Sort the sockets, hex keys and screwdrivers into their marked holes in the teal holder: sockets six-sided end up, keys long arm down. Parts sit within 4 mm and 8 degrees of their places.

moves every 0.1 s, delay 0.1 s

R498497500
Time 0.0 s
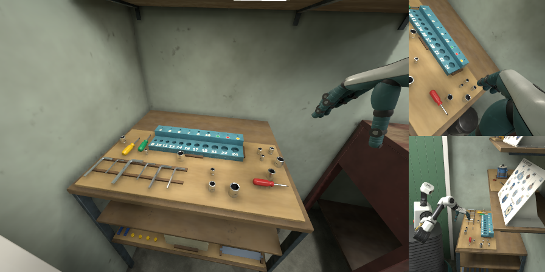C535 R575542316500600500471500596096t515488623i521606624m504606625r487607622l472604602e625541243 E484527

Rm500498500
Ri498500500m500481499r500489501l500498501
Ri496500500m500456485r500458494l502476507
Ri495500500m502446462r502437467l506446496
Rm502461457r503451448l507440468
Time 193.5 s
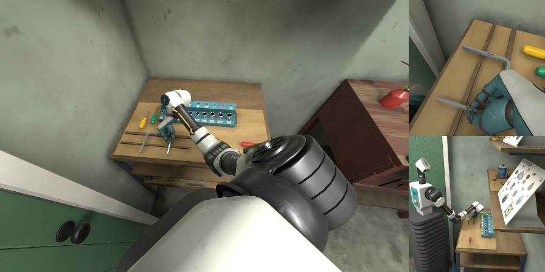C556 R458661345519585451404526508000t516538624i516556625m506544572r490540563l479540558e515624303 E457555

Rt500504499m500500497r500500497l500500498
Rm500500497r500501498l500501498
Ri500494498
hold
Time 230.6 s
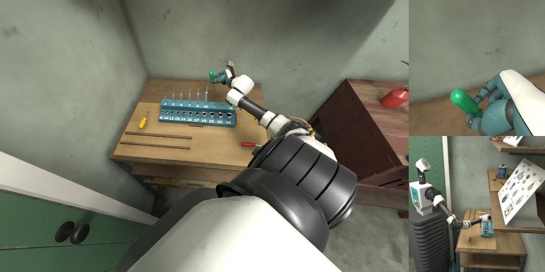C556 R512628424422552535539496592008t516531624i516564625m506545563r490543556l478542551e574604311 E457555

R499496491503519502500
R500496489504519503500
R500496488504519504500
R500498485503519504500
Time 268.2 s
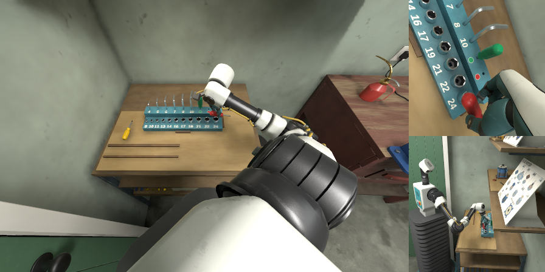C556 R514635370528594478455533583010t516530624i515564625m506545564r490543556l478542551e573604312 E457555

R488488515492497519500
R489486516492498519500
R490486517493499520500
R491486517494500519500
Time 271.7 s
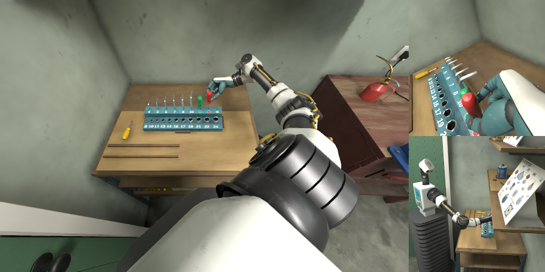C556 R507630391444563446431501573010t515530624i516565625m507544566r490542559l479540554e572590324 E457555

R500513499
R500512499
R499510499
R499509498
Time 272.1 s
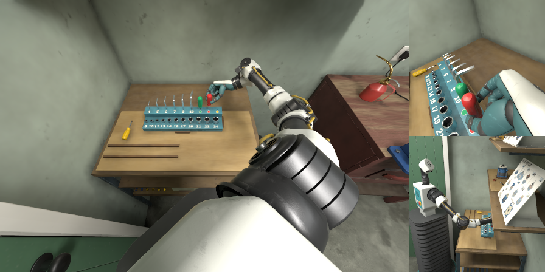C556 R507636392444563446431501573010t515530624i516565625m507544566r490542559l479540554e568593324 E457555

hold
hold
hold
Rt500502500i500498500
Rt499500500i500499500
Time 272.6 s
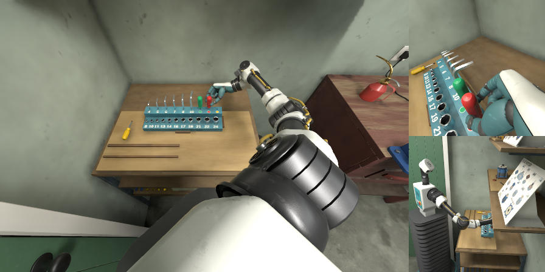C556 R507638392444563446431501573010t515530624i516565625m507544566r490542559l479540554e568594324 E457555

Rt500498500i500502500
Rt500496500i500504500
Ri500504500
Rt500496500m500500503r500500502l500500502
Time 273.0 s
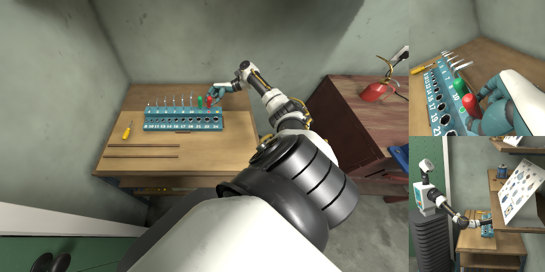C556 R507638392444563446431501573015t515527624i515568625m507544566r490542559l479540554e568594324 E457555

Rt500497500m500499505r500499504l500499504
Rm500500506r500499505l500499504
R502496501m500500505r500498503
R506492504t500499500m500500502r500500502l500500502
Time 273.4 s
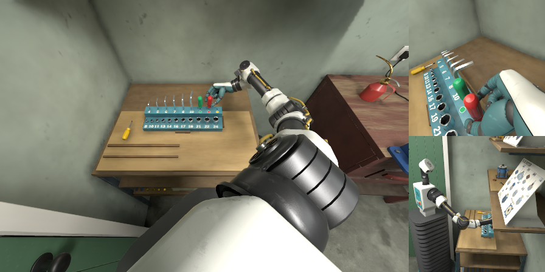C556 R507638392444563446431501572018t515524624i515570625m507544572r490541564l478539558e568594324 E457555

R508485509501500499500m500500502r500500502
R508478513502499498500
R499473514504498495500
R484470513507496492500
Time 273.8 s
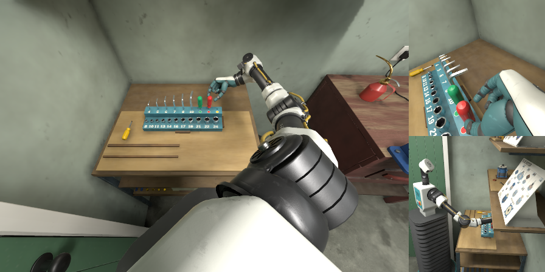C556 R510632397446565447431501572019t515523624i515570625m507543574r490540566l478539559e566591326 E457555

R475470511509495490500
R473474508509495490500
R477480505508496492500
R483485503506497494500
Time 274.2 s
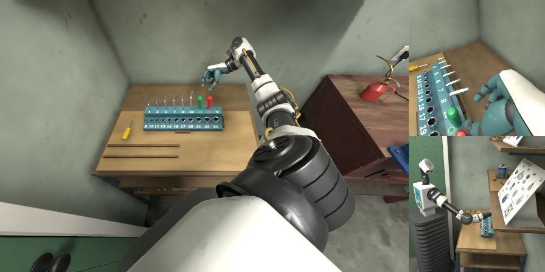C556 R501622402459578453426502567019t515523624i515570625m507544574r490540566l478539559e558590331 E457555

R490490501
R496495499501500499500
hold
hold
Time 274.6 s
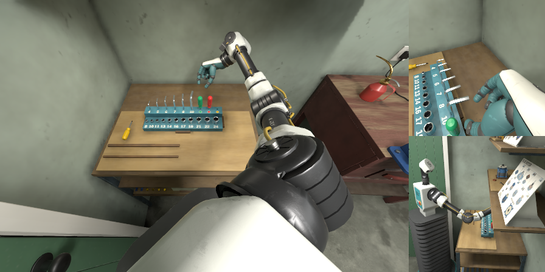C556 R498619403463581455425503566019t515523624i515570625m507544574r490540566l478539559e553591332 E457555

hold
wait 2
R499498497
hold
hold
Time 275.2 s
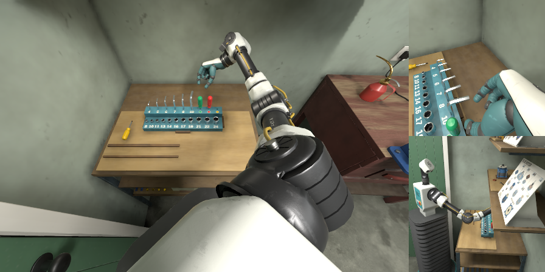C556 R497619403463581455425503566019t515523624i515570625m507544574r490540566l478539559e553591332 E457555

hold
B500500504
B498501517
B496503534
B495505550
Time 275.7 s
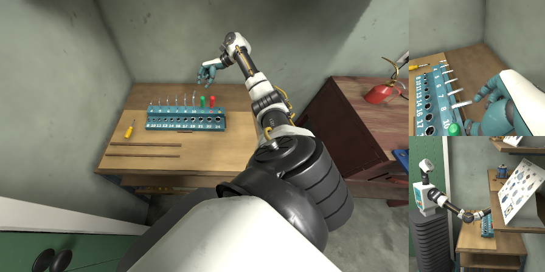C556 R497619403463581455425502566019t515523624i515570625m507544574r490540566l478539559e554591331 E457555

B494506560
B493506564
B494506561
B495505554
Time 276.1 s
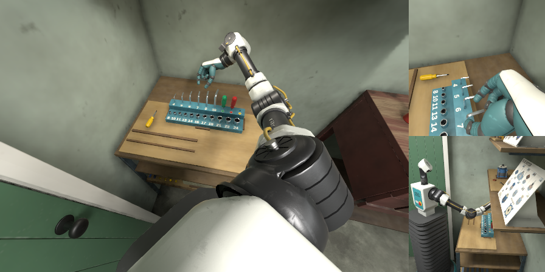C556 R497619402463581455425503566019t515523624i515570625m507544574r490540566l478539559e556591331 E457555

B496504540
R501498499 B497502524
hold
hold
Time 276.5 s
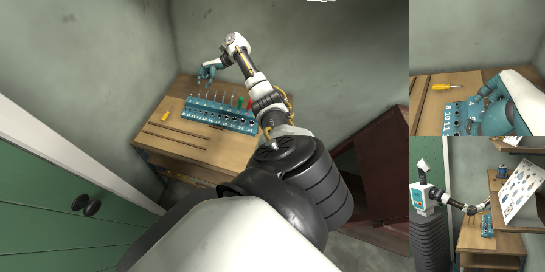C556 R498619403463581455425503566019t515523624i515570625m507544574r490540566l478539559e554591332 E457555

hold
hold
hold
hold
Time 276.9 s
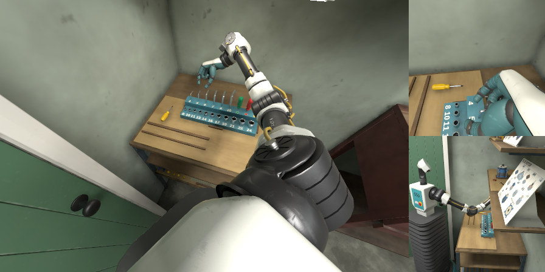C556 R497619403463581455425503566019t515523624i515570625m507544574r490540566l478539559e553591332 E457555

hold
hold
R494500496503499498500
R486502494507497495500
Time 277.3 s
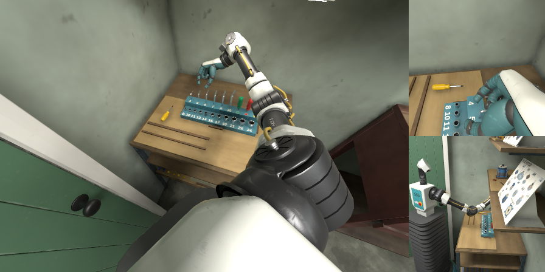C556 R497619403463582455425502566019t515523624i515570625m507544574r490540566l478539559e553591332 E457555

R478505492510496493500
R474506491512495491500
R471508490513495490500
R469509490514494490500
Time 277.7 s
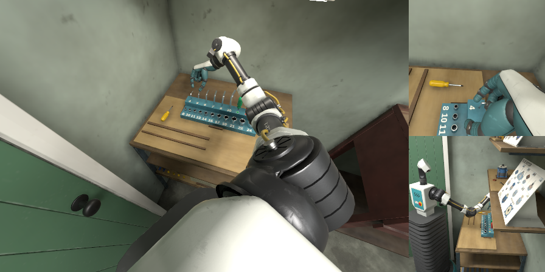C556 R489622400475591466421501561019t515523624i515570625m507544574r490540566l478539559e549596330 E457555

R469509490515494489500
R470509490515494489500
R470510490515494490500
R469511490515494490500
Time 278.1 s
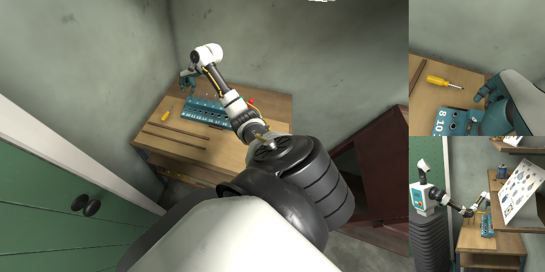C556 R476628397492599486416501554019t515523624i515570625m507544574r490540566l478539559e537605326 E457555

R470511489515494489500
R470511489515494489500
R470511489515494489500
R470512490515494489500
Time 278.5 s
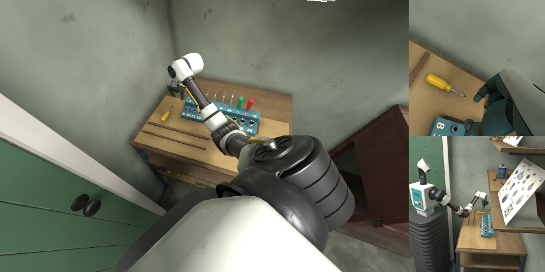C556 R464633394507599507412503547019t515523624i515570625m507544574r490540566l478539559e521613318 E457555

R470514490515494489500
R471515490515495489500
R472516489515495489500
R472517489515494490500
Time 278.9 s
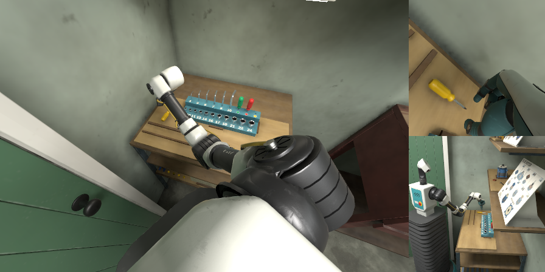C556 R452640391521593529409507541019t515523624i515570625m507544574r490540566l478539559e505618307 E457555

R476519491513495491500
R481520492510496492500
R490517494506498495500
R498513497503499499500
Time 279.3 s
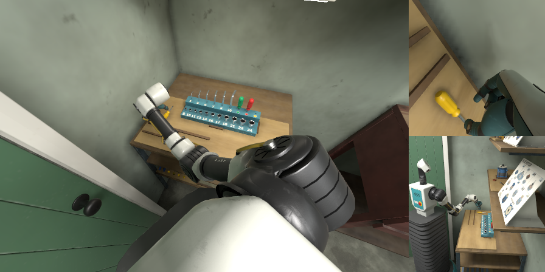C556 R444648389529584546408513536019t515523624i515570625m507544574r490540566l478539559e495619297 E457555

R501507499
hold
hold
R500498498
hold
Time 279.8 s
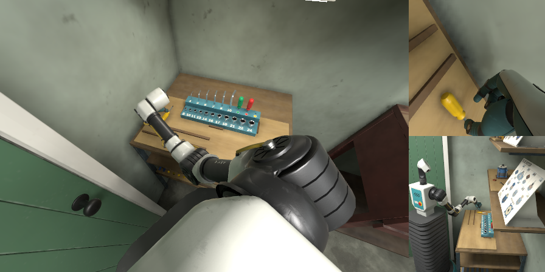C556 R443651388529583547407512536019t515523624i516570625m507544574r490540566l478539559e495620295 E457555

R500503497
R500508497
R501511497
R501511498
R501511498
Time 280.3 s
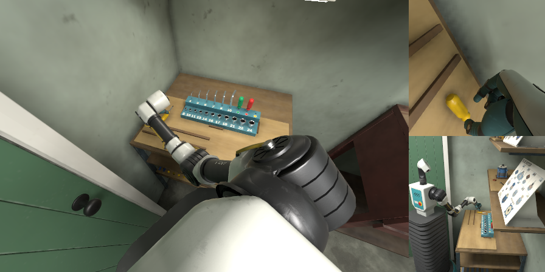C556 R444654388529583547407512536019t515523624i515570625m507544574r490540566l478539559e496621294 E457555

R501511498
R502510498
R502509498
hold
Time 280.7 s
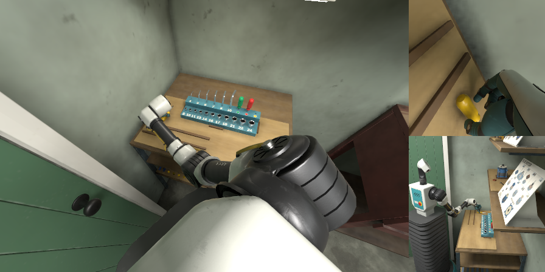C556 R444660388529583547407512536019t515523624i515570625m507544574r490540566l478539559e497622293 E457555

Ri499501500
R500500499
hold
Rt500505500i500496500
R500499499
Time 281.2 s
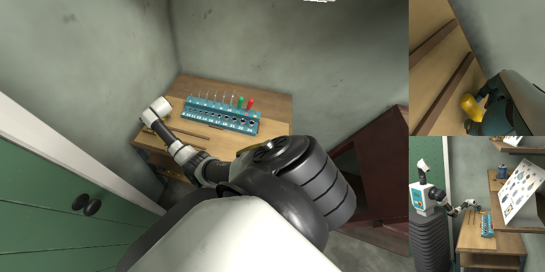C556 R444661388529583547407512536019t515523624i515570625m507544574r490540566l478539559e497622293 E457555

R500498499i500495500
Rt500504500i500495500
Rt500504500i500495500
Rt501500500i500498500
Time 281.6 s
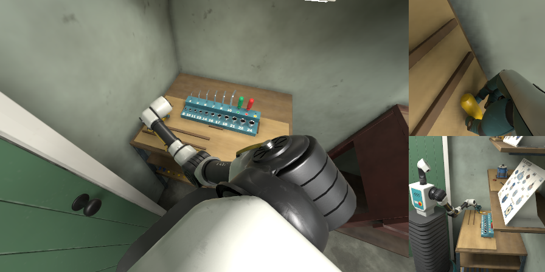C556 R444661388529583547407512536012t515528624i515566626m507544574r490540566l478539559e497622293 E457555

Rt501504499i501495499m500500499r500500499
Rt501508497i502491497m500500497r500500497l501500498
R500497499t500506498i501494498
R500492498t500504499i500496499m500500497r500500497l501500497
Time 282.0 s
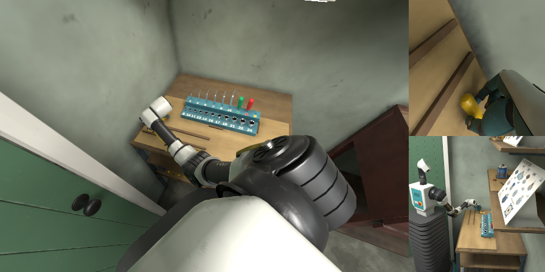C556 R444661388529583547407512536010t515529624i516564625m507544572r490540564l479539558e497622293 E457555

R500486499i500497499m500500497r500500497
R500483499m500500497l500500498
R500485499t500505499m500500497r500501498l500501498
R500490498
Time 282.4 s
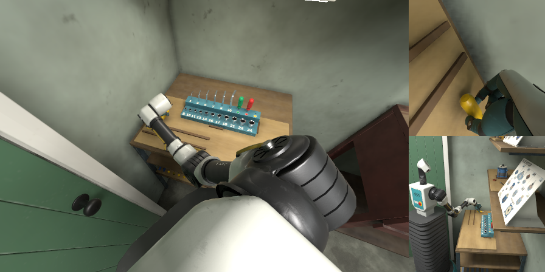C556 R444656388529583547407512536011t515529624i515564625m507544569r490540561l479540555e497622293 E457555

hold
hold
R500498499
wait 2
R500498499
R500498500
hold
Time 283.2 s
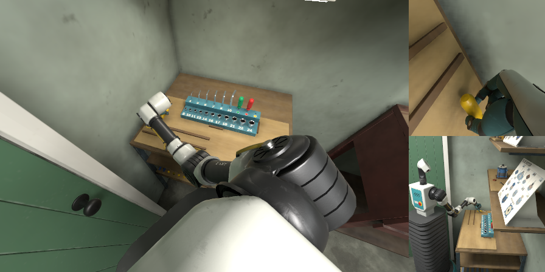C556 R444655387529583547407512536010t515529624i515565625m507544567r490541560l479541554e497622294 E457555

hold
hold
R501489498498501501500
R503480497496502504500
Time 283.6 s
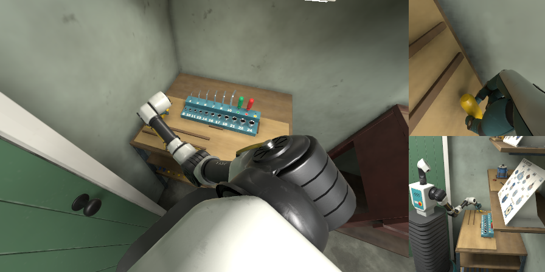C556 R444655388529583547407512536010t515529624i515565625m507544567r490541560l479541554e497622294 E457555

R506475497492503507500i501495499
R509476496489504510500i501496499
R510476497487505512500i501495499r499501499
R510478496486505512500i500496499m500500499l500500499
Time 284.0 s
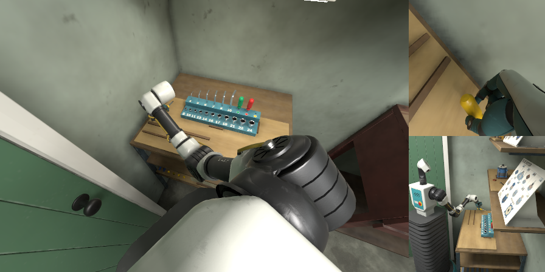C556 R447646386521592534408506539010t515529624i516564625m507544567r490541560l479541554e499621298 E457555

R511478495486505512500t500505499i500495499
R511480495486505513500i500496499
R511481495486505513500
R511481496486505513500t500506499i501495499
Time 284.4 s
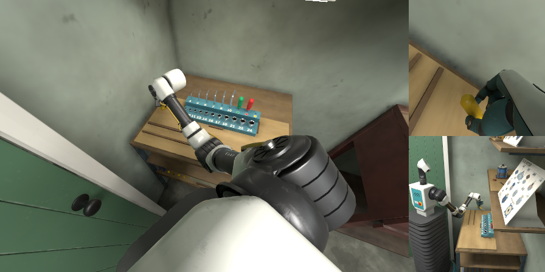C556 R451638384505599514411498546010t515529624i515564625m507544566r490542559l478541554e507620305 E457555

R511482495486505512500t500507499i501493499m500501499r500500499
R511482495486505512500t500504499i501496499
R511483495486505513500
R511483496486506513500t500505499i501495499m500500501
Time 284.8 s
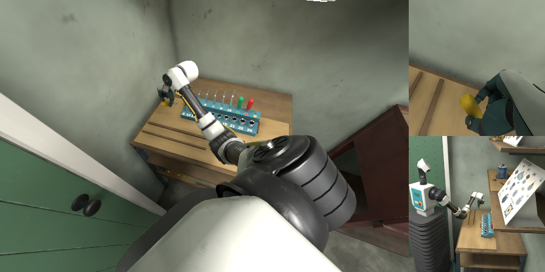C556 R455631382488599493416493553011t515529624i515564625m507545565r490542559l478541553e519618312 E457555

R511484495486506513500t500505499i500496499r500500501
R510484495486505513500
R511485495486505513500
R511484495486505513500
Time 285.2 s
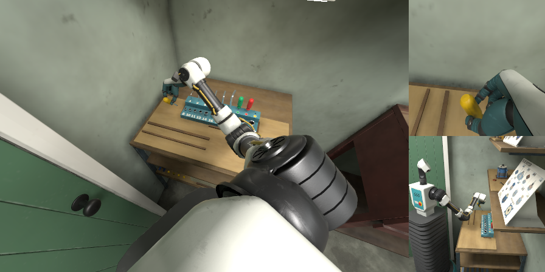C556 R458625380469592475422490562011t515529624i515564625m507544566r490541559l478541553e534615317 E457555

R511485495486505512500
R510485495486505513500
R510486495486505513500
R510487494486505512500
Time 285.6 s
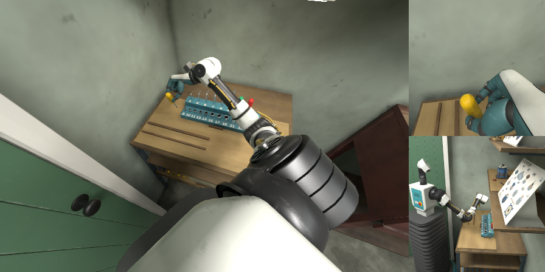C556 R462619378450577460429490569011t515529624i515564625m507544566r490541559l478541553e549610320 E457555

R510487494486505512500
R509488495488505511500
R507490496491504509500
R504493496494502506500
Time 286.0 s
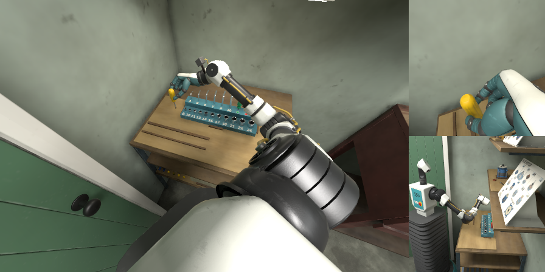C556 R466613376436560452436493576011t515529624i515564625m507544566r490541559l478541553e562603320 E457555

R502496497496501503500
R500498499
hold
hold
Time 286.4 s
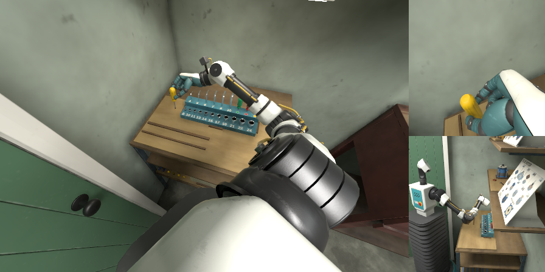C556 R467612375433555450437494577011t515529624i515564625m507544566r490541559l478541553e566601320 E457555

hold
hold
R499499498
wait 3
B500499496
B499497486
